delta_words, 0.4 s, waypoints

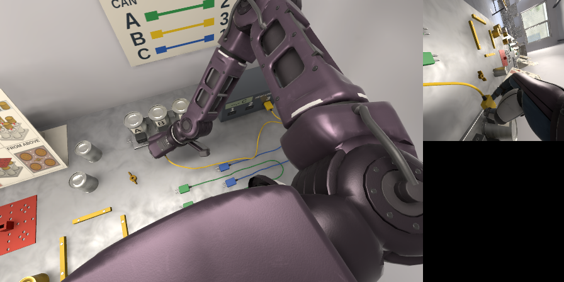R -159 565 234, -27 89 36, -83 -3 -56, 9, tips 12 25 104, 13 55 105, 5 37 53, -8 36 47, -18 35 43. Base. Head -26 65. Camera 676, 0 91 42, 100 0 0

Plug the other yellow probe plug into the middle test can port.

R left 5 down 8 away 14 tipnear 1 cw 12 close 9t506537480i508464479m500500500r500499500l501499501 B500500500
